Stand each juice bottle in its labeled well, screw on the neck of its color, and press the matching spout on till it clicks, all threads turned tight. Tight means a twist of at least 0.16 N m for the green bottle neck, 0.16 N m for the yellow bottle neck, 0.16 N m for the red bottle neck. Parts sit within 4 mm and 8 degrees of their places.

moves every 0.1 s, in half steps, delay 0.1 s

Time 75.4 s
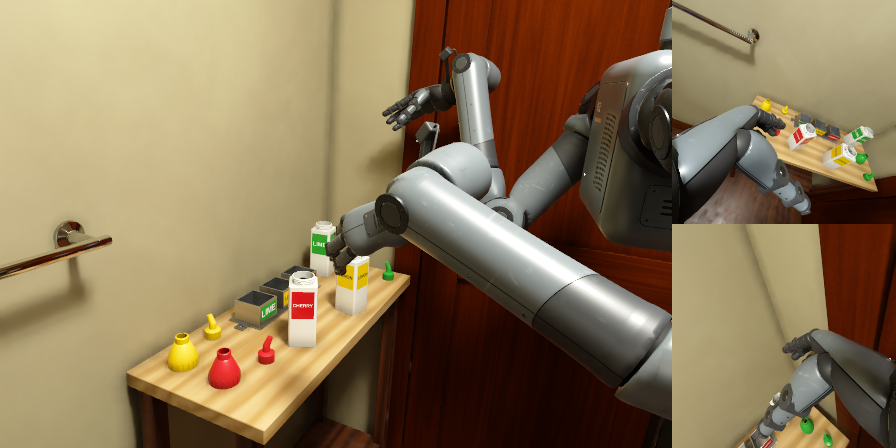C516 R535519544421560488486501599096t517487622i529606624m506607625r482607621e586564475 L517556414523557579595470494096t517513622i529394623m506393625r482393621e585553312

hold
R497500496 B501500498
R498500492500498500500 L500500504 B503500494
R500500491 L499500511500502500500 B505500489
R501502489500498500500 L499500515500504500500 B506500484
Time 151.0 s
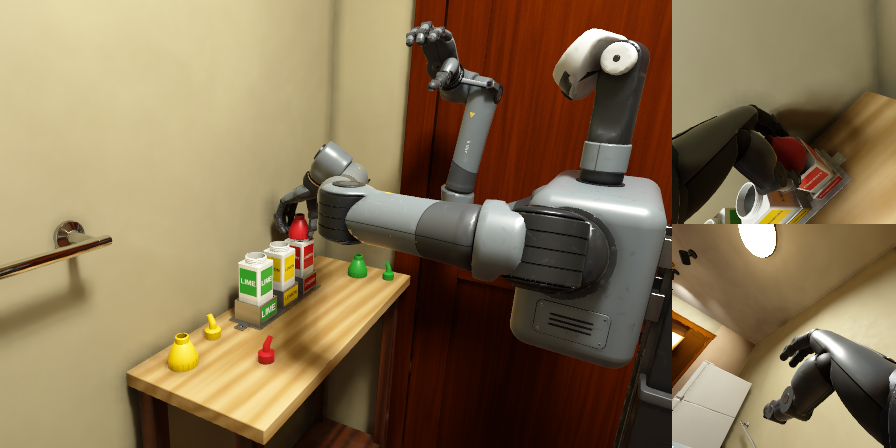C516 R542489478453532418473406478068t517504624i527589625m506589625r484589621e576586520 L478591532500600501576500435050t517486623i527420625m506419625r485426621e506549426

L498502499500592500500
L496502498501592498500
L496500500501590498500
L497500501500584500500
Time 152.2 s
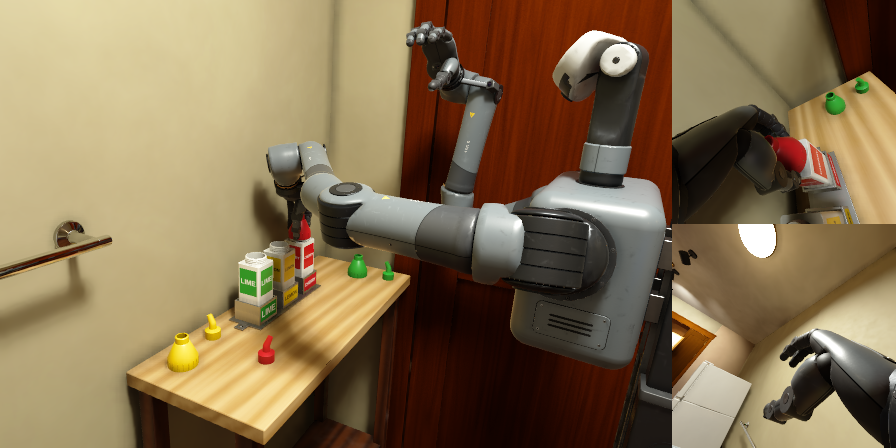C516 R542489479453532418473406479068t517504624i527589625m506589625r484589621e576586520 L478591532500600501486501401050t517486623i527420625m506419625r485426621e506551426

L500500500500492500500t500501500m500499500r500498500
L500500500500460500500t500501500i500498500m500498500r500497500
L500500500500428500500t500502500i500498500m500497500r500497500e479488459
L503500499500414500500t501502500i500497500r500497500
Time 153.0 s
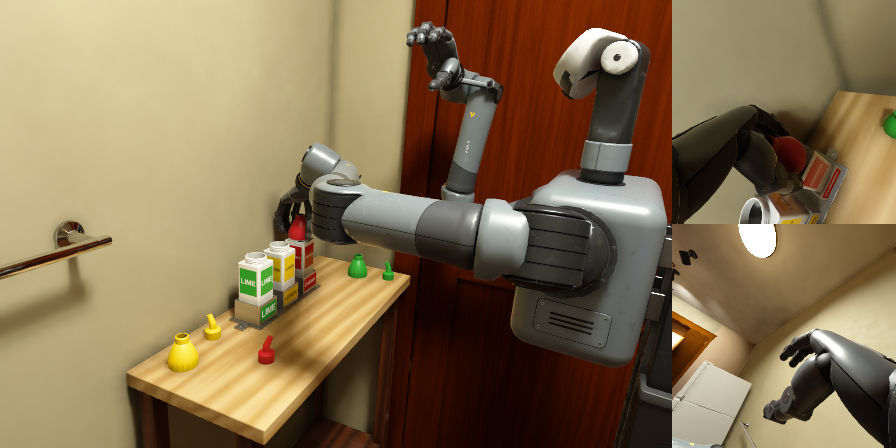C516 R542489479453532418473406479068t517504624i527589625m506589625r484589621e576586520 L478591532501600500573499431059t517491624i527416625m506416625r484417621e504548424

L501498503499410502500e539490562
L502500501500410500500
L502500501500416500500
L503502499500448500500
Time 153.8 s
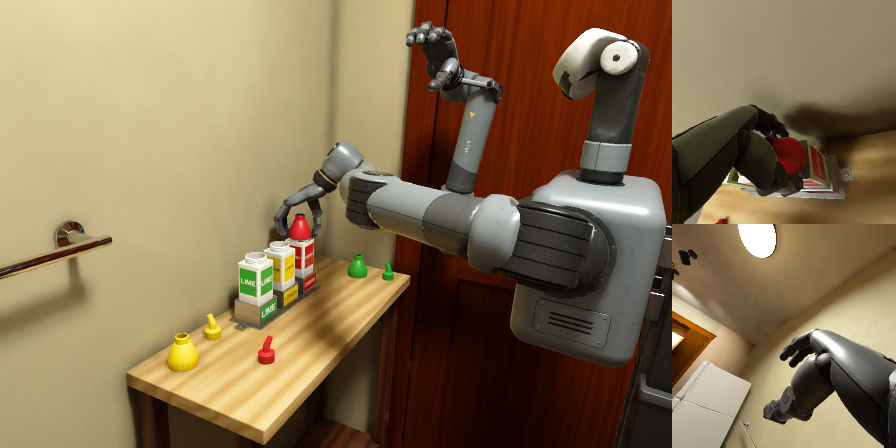C516 R542489478453532418473406478068t517504624i527589625m506589625r484589621e576586520 L478591532501600501600499498058t517491624i527416625m506416625r484416621e517547440

L502500501
hold
hold
hold
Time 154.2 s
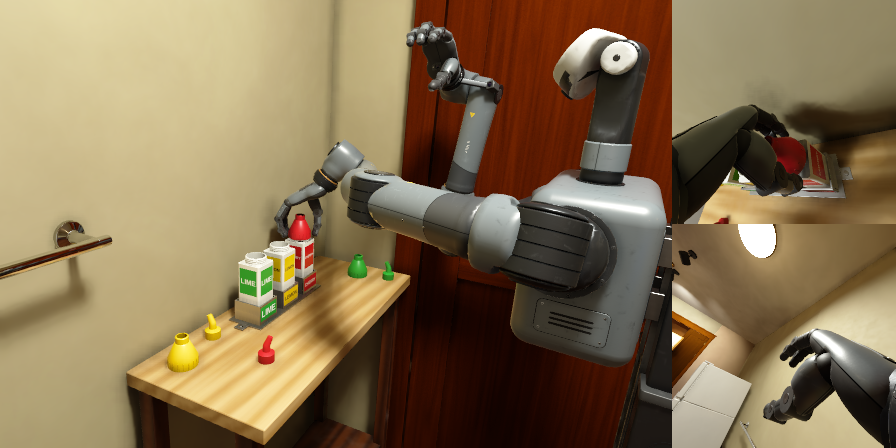C516 R542489479453532418473406479068t517504624i527589625m506589625r484589621e576586520 L478591532501600501600499498058t517491624i527416625m506416625r484416621e517547440

L498502499
hold
L500500500
hold
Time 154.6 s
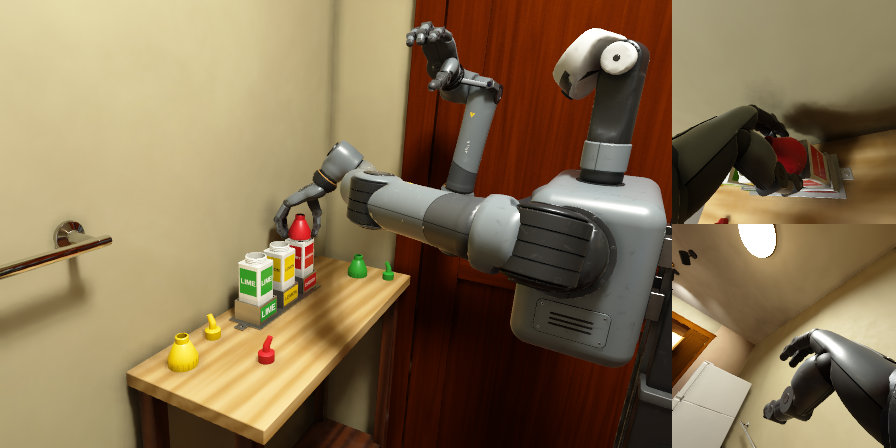C516 R542489479453532418473406479068t517504624i527589625m506589625r484589621e576586520 L478591532501600501600499498058t517491624i527416625m506416625r484416621e517547440

hold
L501498498500502500500t500495500i500505500m500505500r500505500
L503496499502504501500
Lt500495500i500505500m500505500r500505500
L503498499500510500500t500494500m500501500r500505500
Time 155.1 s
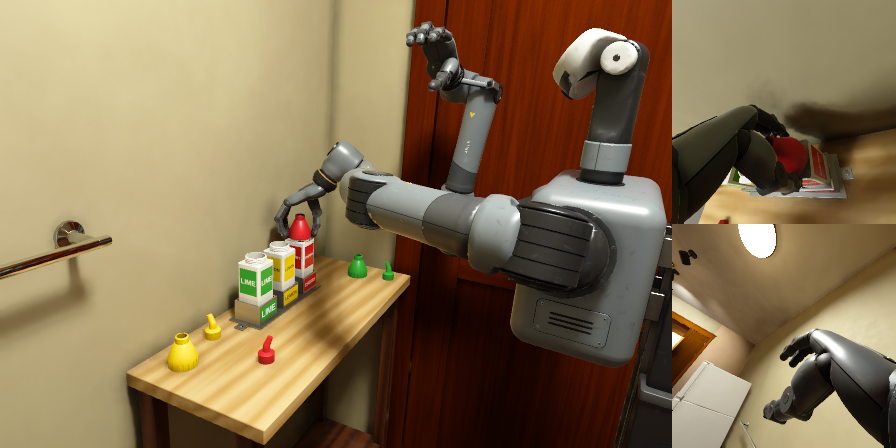C516 R542489479453532418473406479068t517504624i527589625m506589625r484589621e576586520 L478591532500600501600500496053t517488624i527419625m506419625r484420621e517547440

L500500500500540500500t501480497i499510499m500505499
L500500500500570500500t502466492i499518497m500509497e446498436
L499500497500584500500t503464491i498520496m500510497
L499500497500588500500t503467492i498522496m500513497r500501500
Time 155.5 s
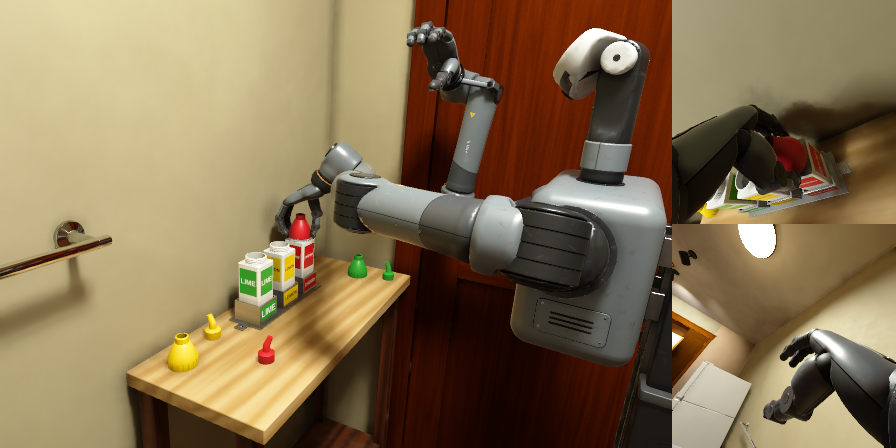C516 R543489479453532418473406479068t517504624i527589625m506589625r484589621e576586520 L478591532500600501595500469049t516485623i527420625m506419625r485424621e510547432

Re498500499 L499500497501590498500t504471493i498520496m500512497r500502500e468504446
L498500499501590498500t504475495i499517498m500511498
L500500500500588500500t504479496i499514498m500508498
L498500499500590500500t503482498i499512499m500507499
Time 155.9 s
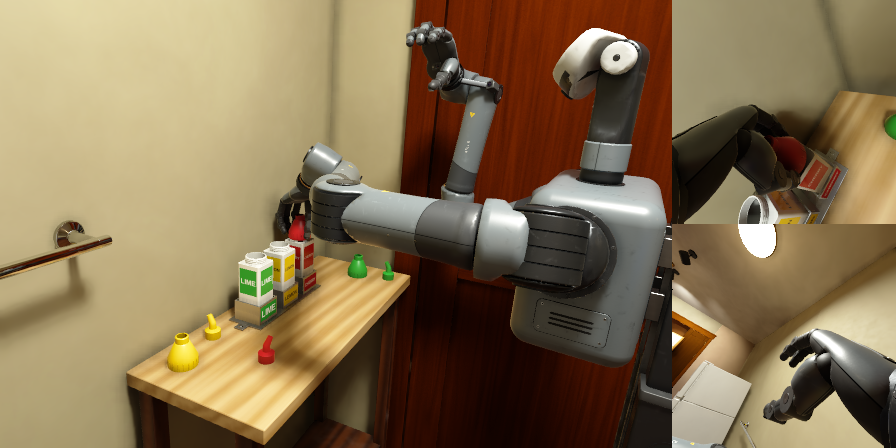C516 R542489479453532418473406479068t517504624i527589625m506589625r484589621e576586520 L478591532501600500555500417049t516485624i527420625m506420625r485426621e503548421

L498500499500590500500t502485498i499511499
L500500500500582500500t501486498i499510499
L500500500500552500500t501486498m500506499
L502500501500518500500t501485498i499511499
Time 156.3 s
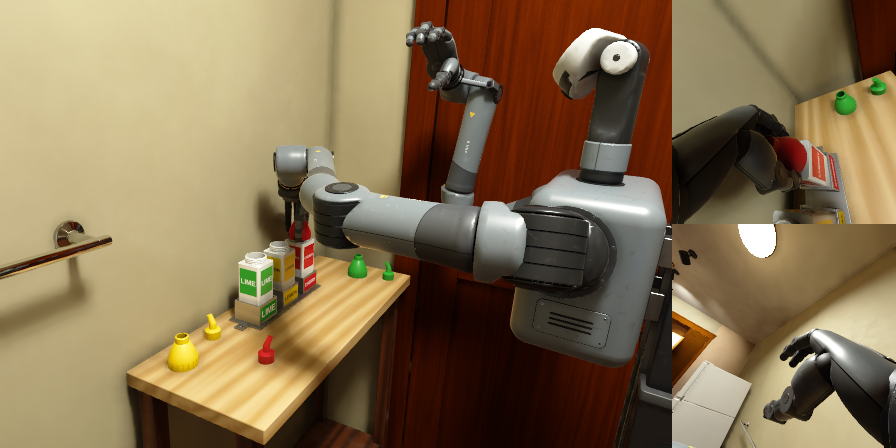C516 R542489479453532418473406479068t517504624i527589625m506589625r484589621e576586520 L478591531500600500494500400050t517486624i527420625m506420625r485426621e504550424

L501498498500504500500t501483498i499512499m500507499
Lt501481497i499512498
hold
L500500500
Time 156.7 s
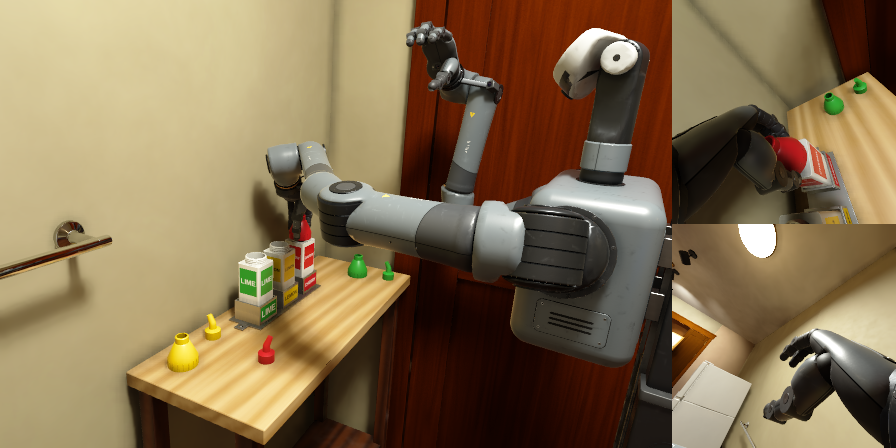C516 R542489479453532418473406479068t517504624i527589625m506589625r484589621e576586520 L478591531501600501485501401049t517486624i527420625m506420625r485426621e506550426

hold
L502498501
hold
L503498499
hold
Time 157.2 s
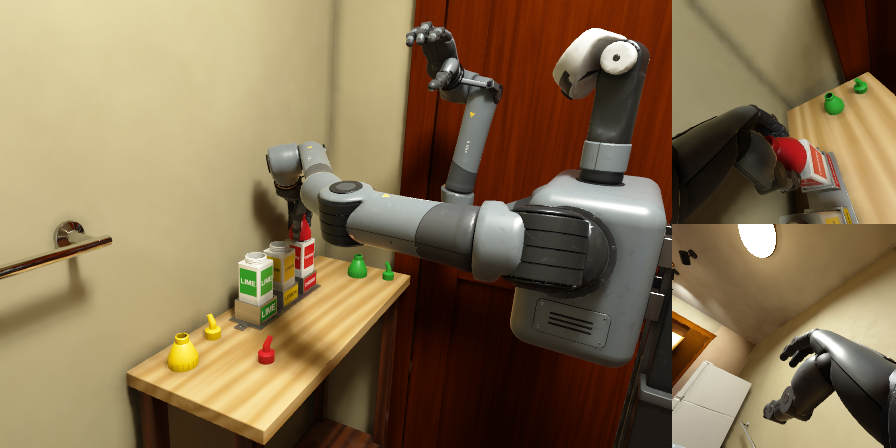C516 R542489479453532418473406479068t517504624i527589625m506589625r484589621e576586520 L478591532501600500485500401049t517486624i527420625m506420625r485426621e506550426

hold
hold
L500500500500498500500t501491499i500506499m500503499
Lt499500500i500501500m500501500
L500498500500498500500t500501500i500499500m500499500r500499500
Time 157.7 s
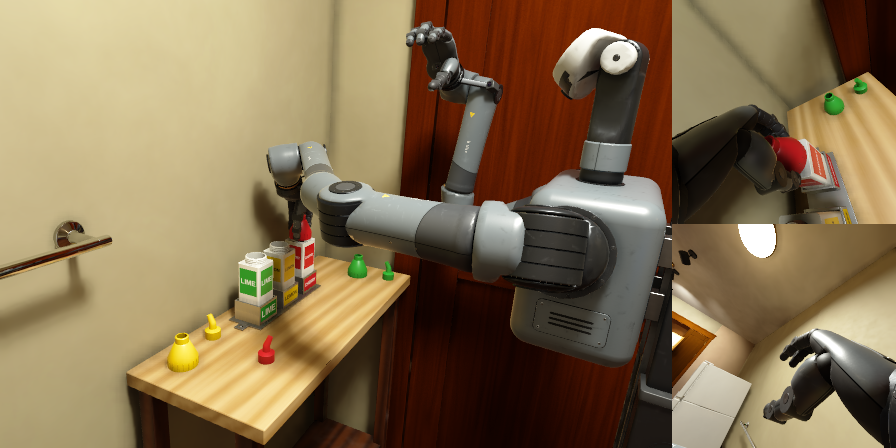C516 R542489479453532418473406479068t517504624i527589625m506589625r484589621e576586520 L478591532501600500486501401050t517486624i527420625m506420625r485426621e505550426

L500498500500492500500t500501500i500498500m500498500r500498500
L500498500500462500500t501501500i500498500m500497500r500497500
L503500499500428500500t500502500i500497500m500497500r500496500e476484460
L503500499500414500500t500503500i500497500
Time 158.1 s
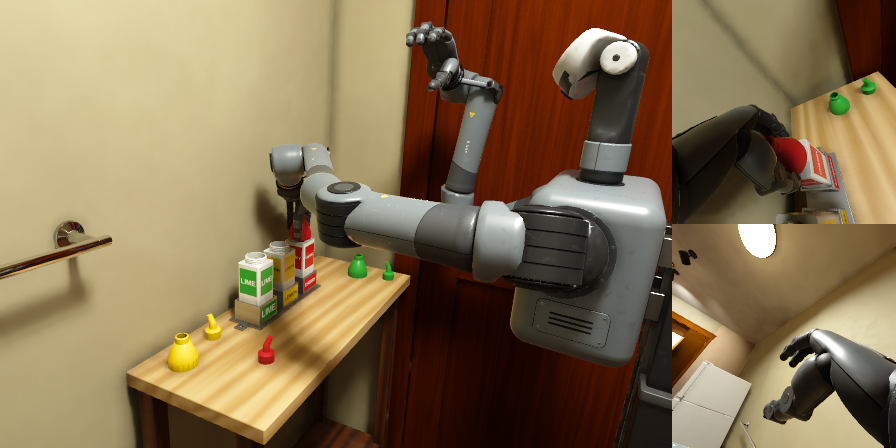C516 R542489479453532418473406479068t517504624i527589625m506589625r484589621e576586520 L478591532501600500499500400054t516489624i527418625m506418625r485425621e504550423

L503498499500412500500i500498500r500497500
L504500502500410500500t500501500i500501500r499493500
L503500504502412501500i500501500
L501502503502412501500r500496500
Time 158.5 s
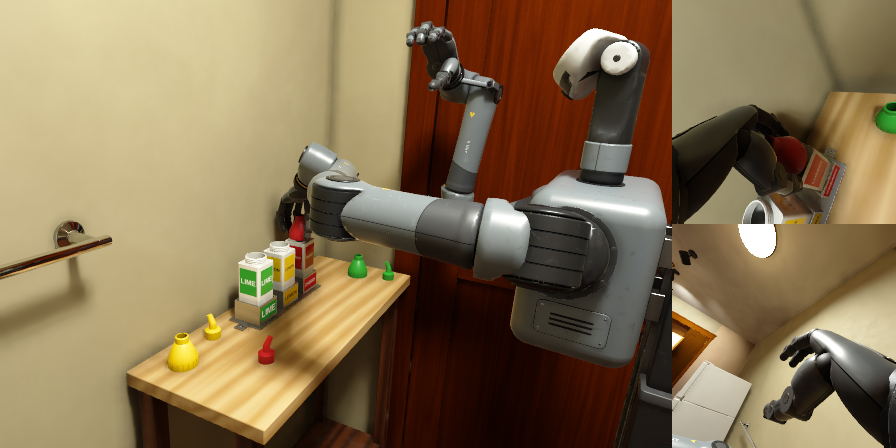C516 R542489479453532418473406478068t517504624i527589625m506589625r484589621e576586520 L479591531501600500560500420059t516491624i527416625m506416625r484420621e503546421

L499500502500412500500t501499500
L502500501500412500500
L503500499500416500500e560494574
L503500499498446499500
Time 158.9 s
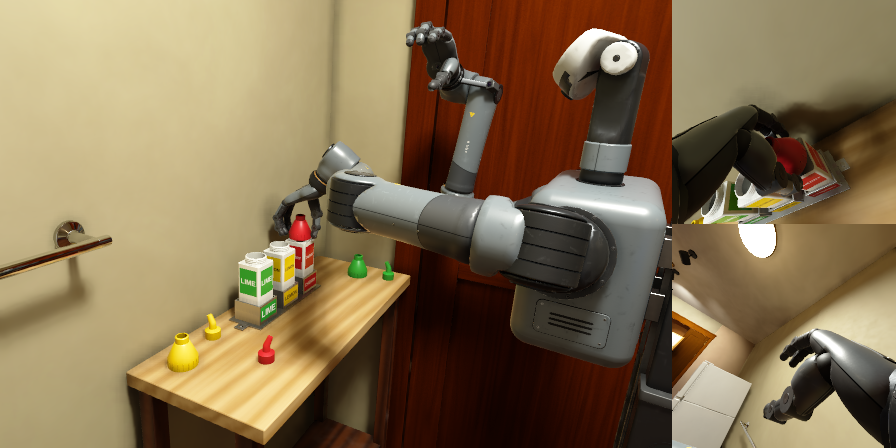C516 R542489479453532418473406478068t517504624i527589625m506589625r484589621e576586520 L479591532500600501598500481058t517491624i527416625m506416625r484416621e514546437

hold
hold
hold
hold
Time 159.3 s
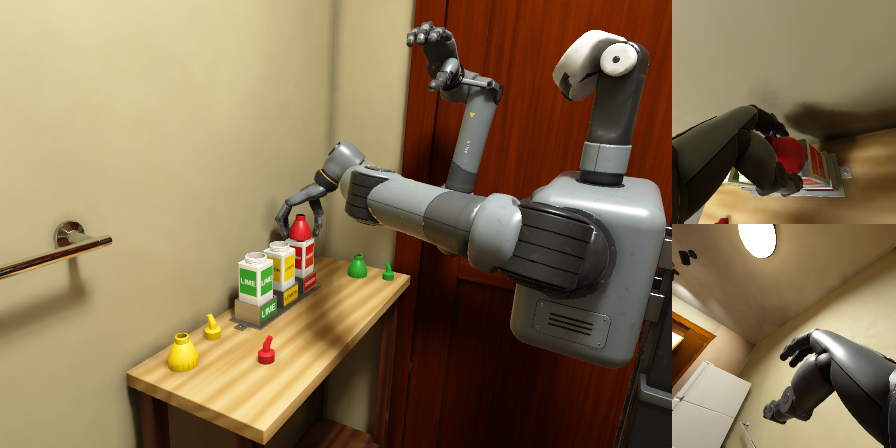C516 R542489479453532418473406479068t517504624i527589625m506589625r484589621e576586520 L479591532500600501600500497058t517490624i527416625m506416625r484416621e517545440

hold
L501500503
hold
L500500500
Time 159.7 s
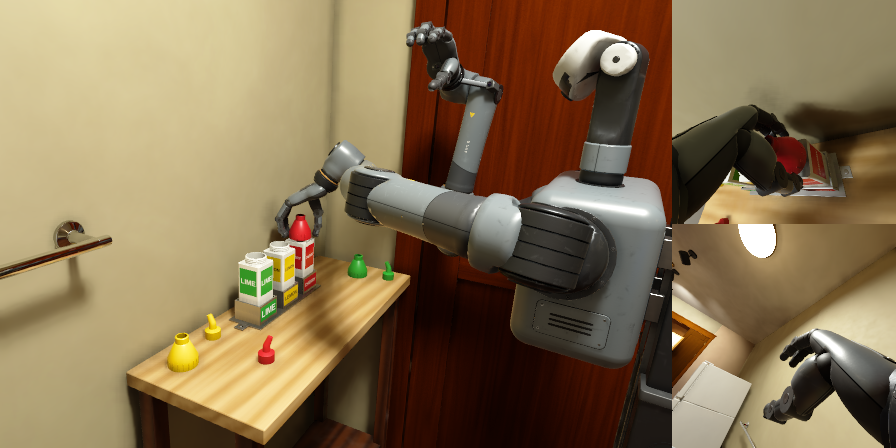C516 R542489479453532418473406479068t517504624i527589625m506589625r484589621e576586520 L479591532501600501600499497058t517490624i527416625m506416625r484416621e517546440

hold
hold
Lt500497500i500503500m500503500r500503500
L498500499t500495500i499505500m500505500r500505500
L499500497502502501500i500505500m500505500
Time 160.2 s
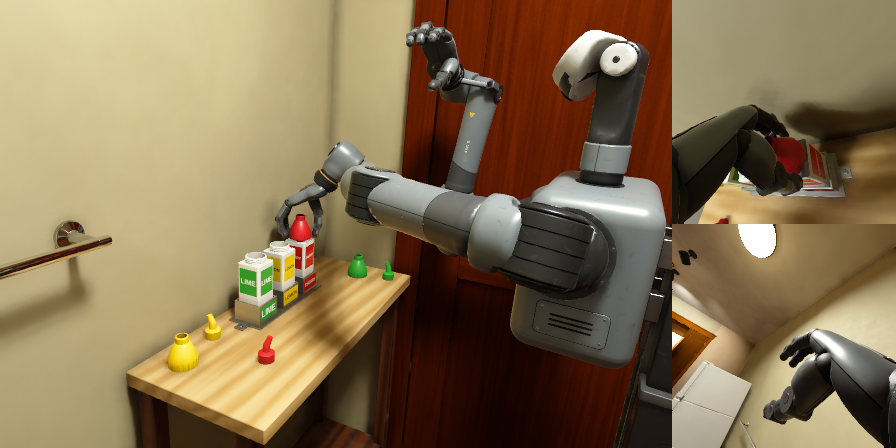C516 R542489479453532418473406479068t517504624i527589625m506589625r484589621e576586520 L479591532501600501600499497055t517489624i527418625m506417625r484417621e517546440

L501500498502510501500t499500500i500504500m500505500r500504500
L498502499500540500500t500487499i500506500m500503499r500505500
L498502499498570499500t502472495i499513498m500506498
L499502497501584498500t503462490i499519496m500509497
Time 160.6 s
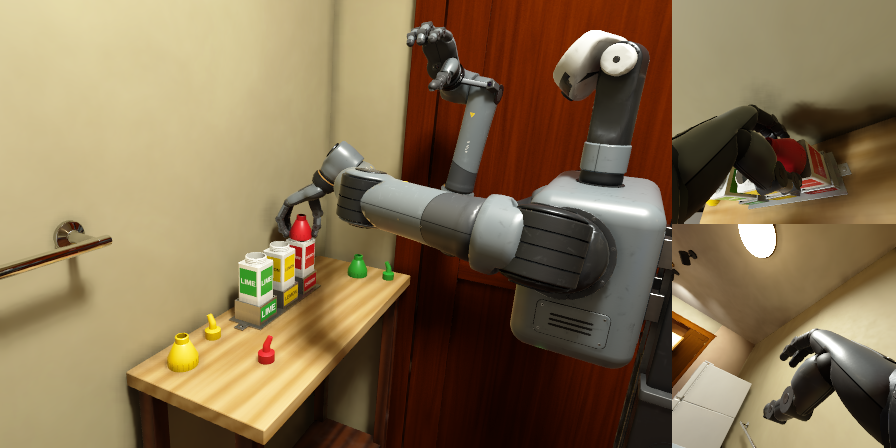C516 R543489479453532418473406479068t517504624i527589625m506589625r484589621e576586520 L478591532500600501597500477050t517487624i526421625m506420625r485423621e513546436

L499502497501590498500t503466491m500511497e454502429
L499500497500590500500t503469492m500513497r500502500
L500502500500588500500t503473494i499518497m500512498
L500502500501588498500t503477496i499515498m500510499
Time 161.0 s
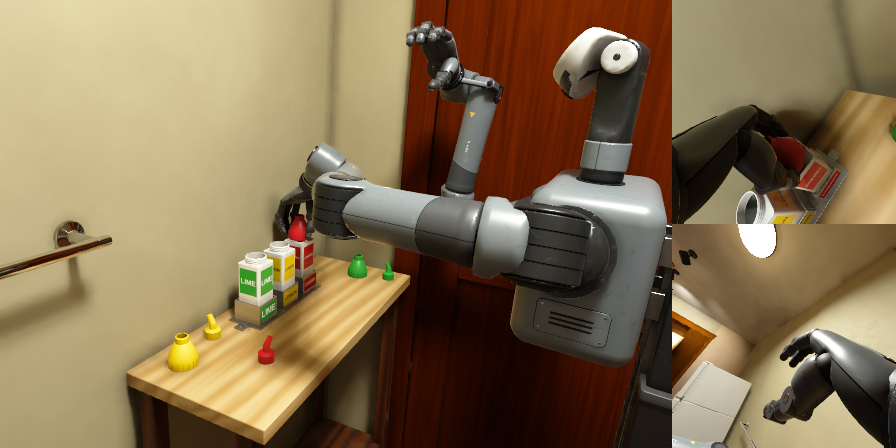C516 R542489479453532418473406479068t517504624i527589625m506589625r484589621e576586520 L479591532501600500555500417048t516484623i527420625m506419625r485426621e503547421

L498500499501588498500t503481497i499513499m500508499
L497500501500590500500t502485498i499510499m500507499
L497500501500582500500t502488498i499509499m500506499
L500502500500552500500t501489499
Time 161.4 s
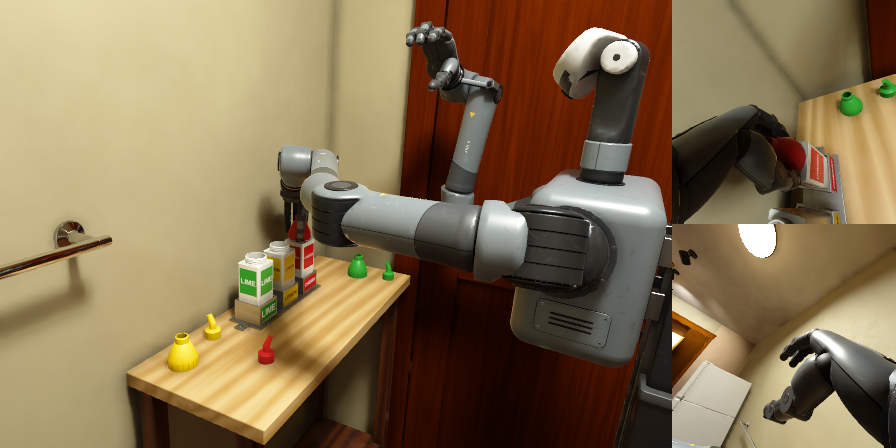C516 R542489479453532418473406478068t517504624i527589625m506589625r484589621e576586520 L478591532501600500501500400049t517485624i527420625m506419625r485426621e503549422

L502502501502520501500t501486498i499510499m500507499
Lt501482498i499511499m500507499
Lt501479497i499512499
L500500500i499512498
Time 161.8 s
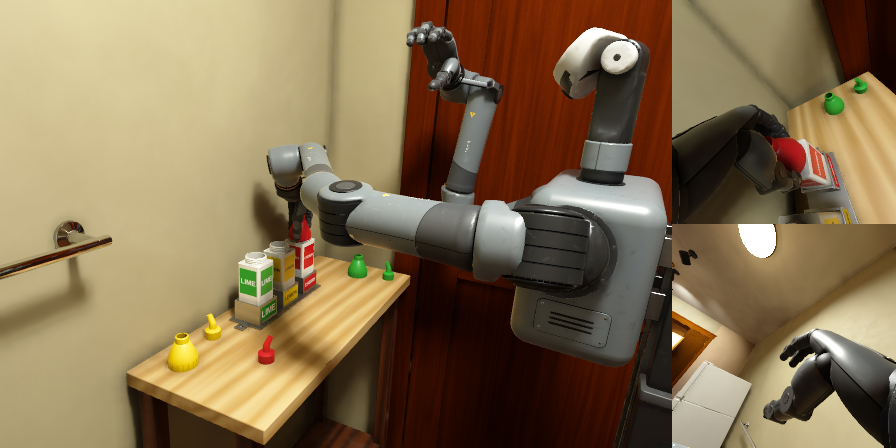C516 R542489479453532418473406478068t517504624i527589625m506589625r484589621e576586520 L478591532500600501486501401049t517486624i526421625m506420625r485426621e505550426

Lt501480497
Lt501490499i500506499m500504499
L500500500500498500500t501500500i500500501m500501500
Lt500501500i500499500m500499500r500499500
L500500500500498500500t500501500i500498500m500498500r500498500
